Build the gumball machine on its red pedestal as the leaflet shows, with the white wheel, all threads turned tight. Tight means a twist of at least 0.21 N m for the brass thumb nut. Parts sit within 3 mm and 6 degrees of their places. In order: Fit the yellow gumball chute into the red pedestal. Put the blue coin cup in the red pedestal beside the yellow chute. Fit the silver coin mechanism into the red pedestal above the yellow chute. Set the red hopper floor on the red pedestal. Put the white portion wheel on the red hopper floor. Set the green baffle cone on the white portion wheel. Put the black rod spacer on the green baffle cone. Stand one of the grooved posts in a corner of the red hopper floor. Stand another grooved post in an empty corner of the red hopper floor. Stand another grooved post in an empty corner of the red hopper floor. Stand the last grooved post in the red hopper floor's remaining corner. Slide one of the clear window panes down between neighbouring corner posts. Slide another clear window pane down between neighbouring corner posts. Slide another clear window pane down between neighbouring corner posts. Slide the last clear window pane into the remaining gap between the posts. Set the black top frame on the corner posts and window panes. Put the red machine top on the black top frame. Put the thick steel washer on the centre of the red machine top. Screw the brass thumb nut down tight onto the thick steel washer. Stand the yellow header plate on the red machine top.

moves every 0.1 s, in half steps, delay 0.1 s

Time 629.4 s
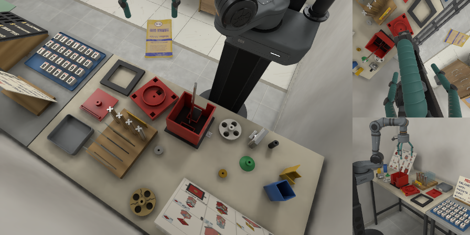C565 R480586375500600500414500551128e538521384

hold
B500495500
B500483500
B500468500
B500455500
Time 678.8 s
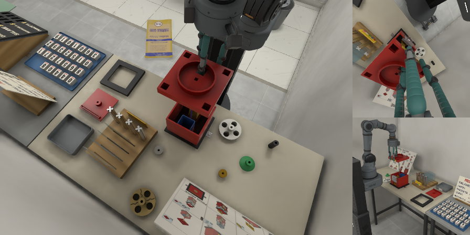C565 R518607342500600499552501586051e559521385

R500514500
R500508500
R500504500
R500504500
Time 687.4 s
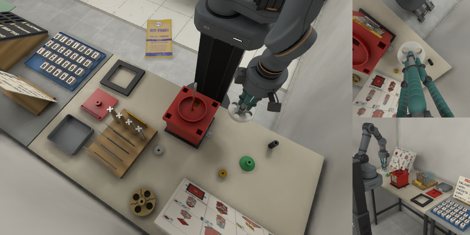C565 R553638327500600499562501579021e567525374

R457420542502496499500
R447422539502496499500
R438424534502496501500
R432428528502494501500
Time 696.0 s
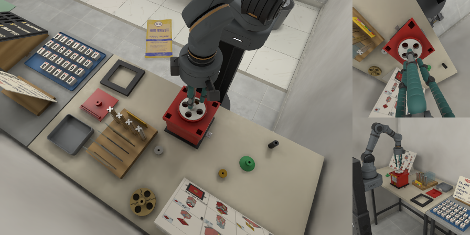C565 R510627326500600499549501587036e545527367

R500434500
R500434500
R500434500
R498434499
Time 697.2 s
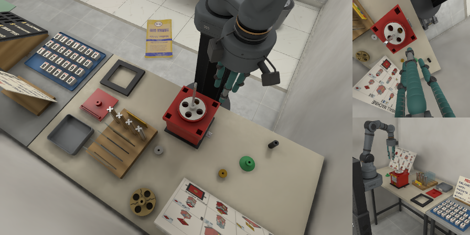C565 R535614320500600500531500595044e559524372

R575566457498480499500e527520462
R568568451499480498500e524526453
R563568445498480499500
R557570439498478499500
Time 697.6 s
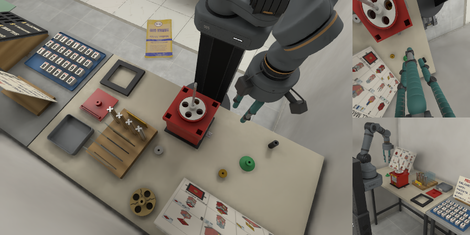C565 R550629310500600501516499599044e564530361

R551572438498480499500
R545576436496480499500
R539578434496480499500
R531580434498480499500
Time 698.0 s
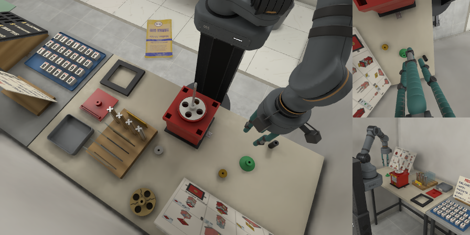C565 R561646296500600501501499600044e567541345

R523584440498480499500
R516586452496480499500
R507574467496484499500
R501556484496492499500
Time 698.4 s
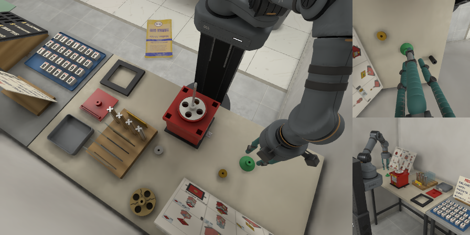C565 R565666286499600501486499599044e569554332

R498534493
hold
hold
R498500499
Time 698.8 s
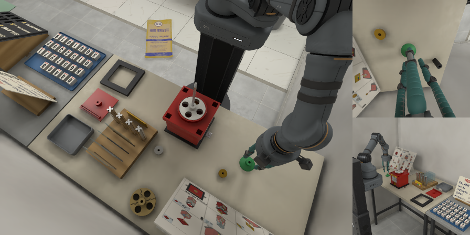C565 R565669285500600500485500599044e568557331

hold
hold
hold
hold
R495520495500498500500
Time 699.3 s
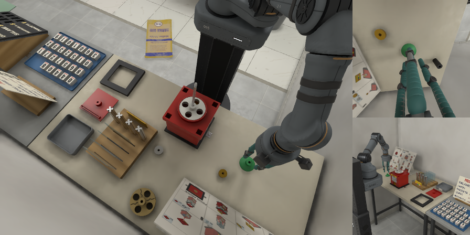C565 R565669285500600500486500599044e568557331

R492540491
R494546492
R499538496501500498500
R502520501
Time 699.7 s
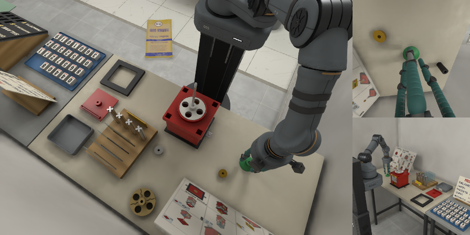C565 R564678284500600501485500599044e567564327

R500506500
hold
R500500500500500500460
R500500500500500500460
R500500500500500500460
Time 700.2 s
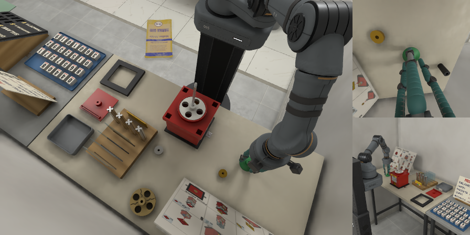C565 R564679284501600500485500599042e567564327

R500500500500500500461
hold
hold
hold
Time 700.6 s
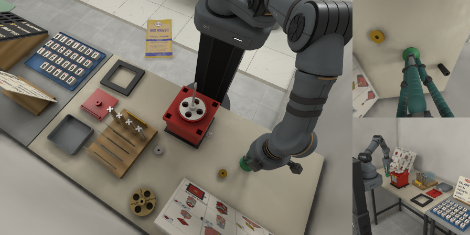C565 R564679284501600500485500599022e567564327

hold
hold
hold
hold
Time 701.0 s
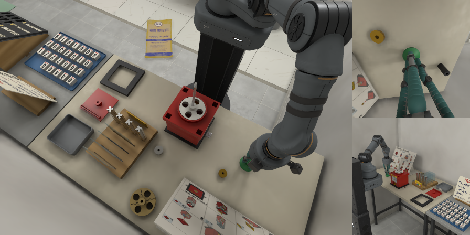C565 R564679284501600500485500599021e567564327

hold
R499474502
R497446503
R487424511500498500500
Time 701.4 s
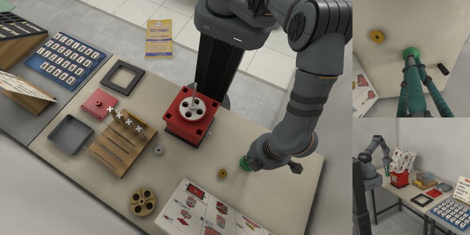C565 R564675284501600500485500599021e567560329

R478412519
R468406526502498501500
R460406532502498501500e484442549
R454408537502498501500
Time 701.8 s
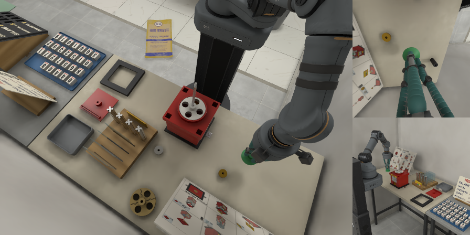C565 R558655288500600499483501599021e564545339

R452410538502498501500
R449414540502498501500
R447416541
R444416542504498499500
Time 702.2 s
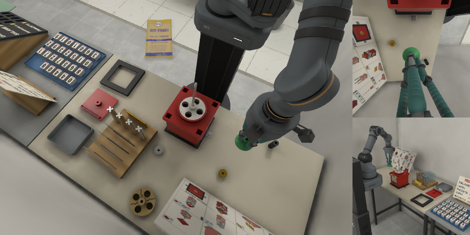C565 R548635297500600498482502598021e559534351

R444418544504496499500
R442420544
R441422546502498501500
R439422547
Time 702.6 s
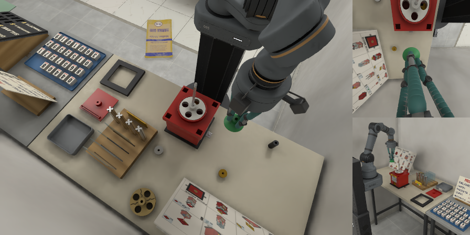C565 R535617307501600499480501598021e554526363

R438424549502498501500
R434428548
R432434549502498499500
R431452551502496499500
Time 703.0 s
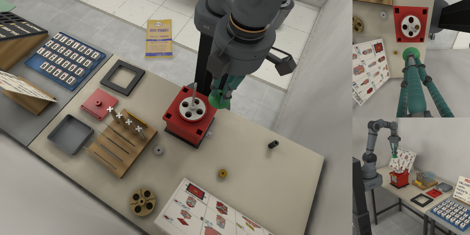C565 R522600317500600499478501598021e549523371

R436474548
R457504534
R479526515
R495522503
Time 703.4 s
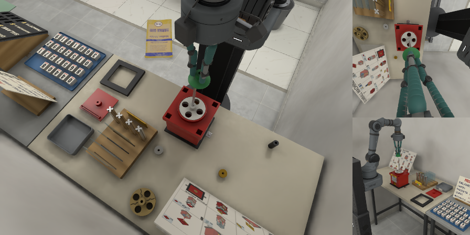C565 R510597326501600499476501597021e545522374

R500508500
hold
hold
hold
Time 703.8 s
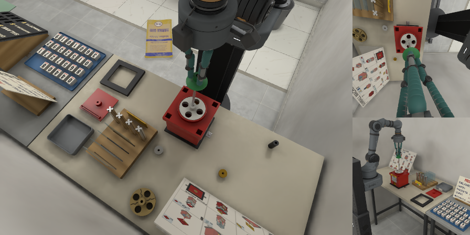C565 R510599327501600500477500597021e545522374

hold
hold
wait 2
R500504500
R500508500499498502500
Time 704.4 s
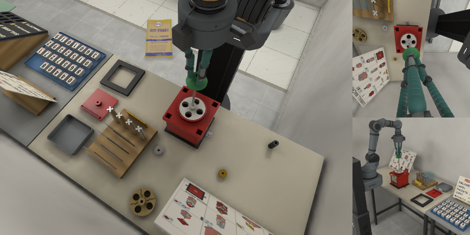C565 R510599327501600500477500597021e545522374

R500510500
R502510501
R502508501
R500508500
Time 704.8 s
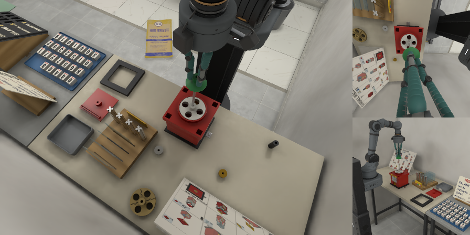C565 R510601327500600500476500597021e546522374

hold
hold
hold
R500510500
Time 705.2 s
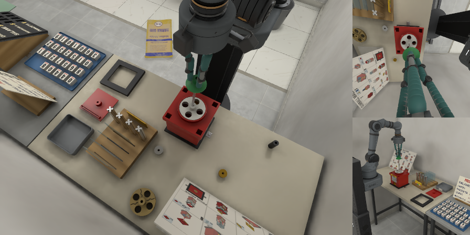C565 R510602327500600500476500597021e546522374

R500520500
R500518500
R500510500
R500506500
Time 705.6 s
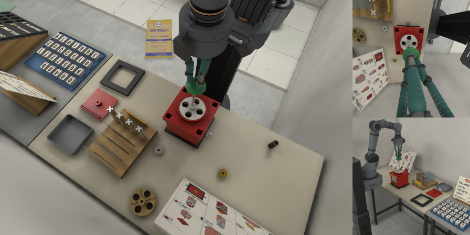C565 R510605327500600500476500597021e546522373

R500508500
hold
hold
hold
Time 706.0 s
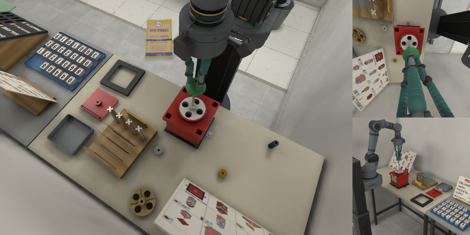C565 R510606327500600499476501597021e546522373

R499504498
R499504498501486498500
R501504498500478500500
R502504499500496500500
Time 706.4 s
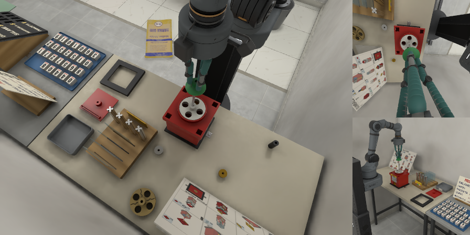C565 R510606326500600500468500595021e546522373

R506500502500514500500
R503500503500504500500
R503500503501486498500
R499500502501496498500
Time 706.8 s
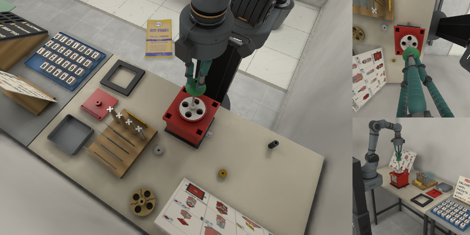C565 R510606327500600500467500595021e546522374

R499500502501514498500
R498500499500504500500
R499500498500486500500
R500502500500496500500
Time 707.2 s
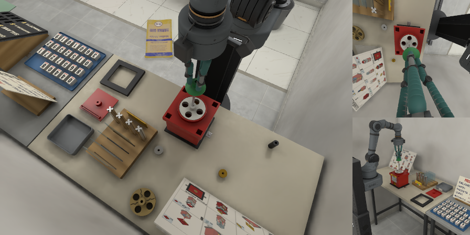C565 R510606326500600500467500595021e545522373

R502506501500516500500
R502504501500516500500
hold
R502500501500502500500
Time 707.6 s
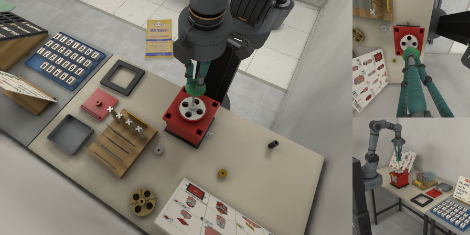C565 R510607327500600500476500597021e545522373

hold
hold
R502520501e504506493
R502542501
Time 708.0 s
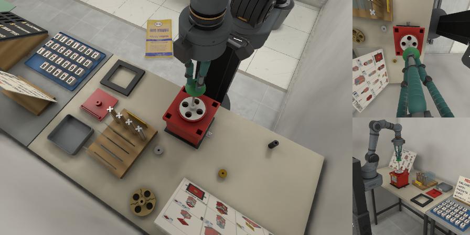C565 R510609327500600499476501597021e546523373

R502560499
R502572501
R502576501
R502572499
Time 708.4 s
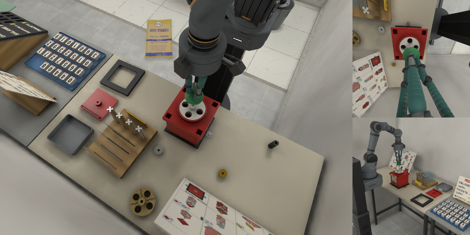C565 R510624327500600500476500597021e544525369

R502556499
R502540501
R502526501
R502516499
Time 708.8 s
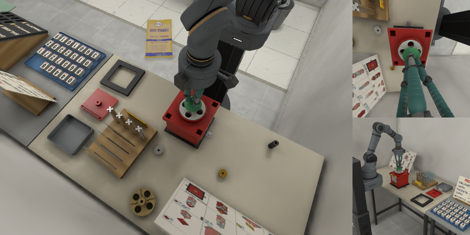C565 R510633327500600500476500597021e542527365

hold
hold
hold
R502502501500500500514
hold
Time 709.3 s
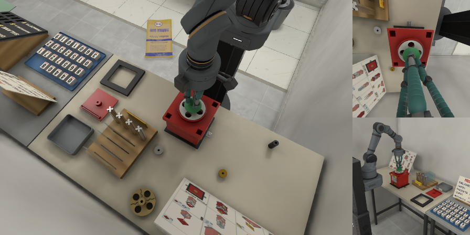C565 R510634326500600500476500597023e542527365

hold
hold
hold
hold
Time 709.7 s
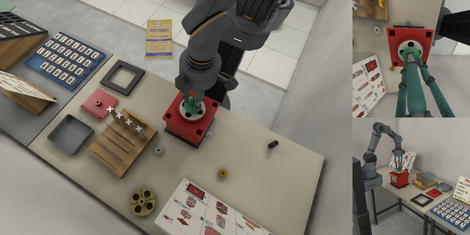C565 R510634327500600500476500597036e542527365

R500488500
R500466500
R500448500
R500440500
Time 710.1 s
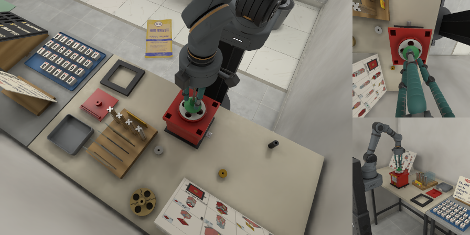C565 R510627327500600499476500597036e543525367

R500438500
R500438500
R500438500
R500438500
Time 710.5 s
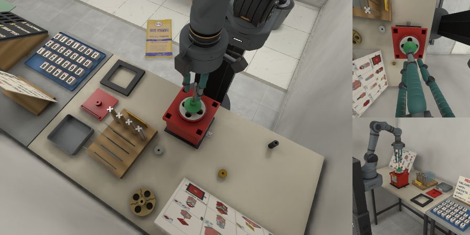C565 R510613327500600499476501597035e546523372

R500438500501500498506
R500436500
R516444494502502501500
R546458486502506501500
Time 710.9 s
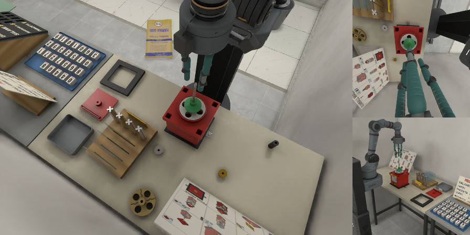C565 R511600326500600499477501597042e547522374

R574482480500506500500
R590512476500506500500
R593536474500506500500
R590548476501506498500
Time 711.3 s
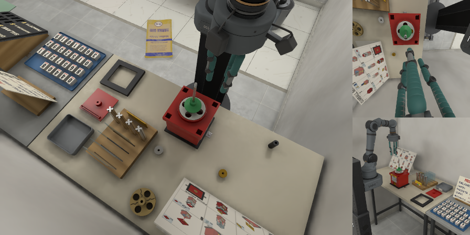C565 R530601321500600500482500598042e555522375

R586552477501506498500
R584554476500508500500
R583556478498508499500
R583558478498506499500
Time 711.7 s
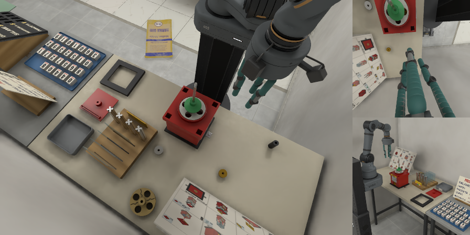C565 R549613316500600501487499599042e562524371

R579560479498506499500e541516474
R579564479498506499500
R579566479498506499500
R575566478498506499500
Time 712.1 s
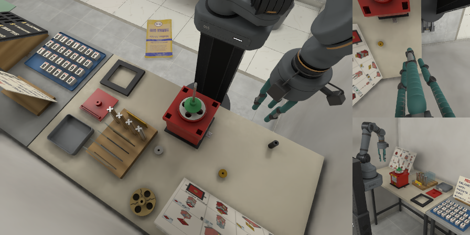C565 R567627311500600501492499600042e571528364

R571568478498508499500
R570572480498508499500
R568576480498506499500
R564580481498506499500
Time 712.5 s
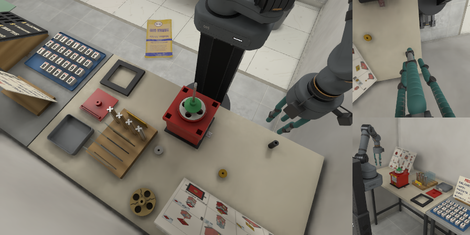C565 R582644307500600501497499600041e580536355

R551580483498506499500
R539580486496506499500
R524570490496504499500
R510552494
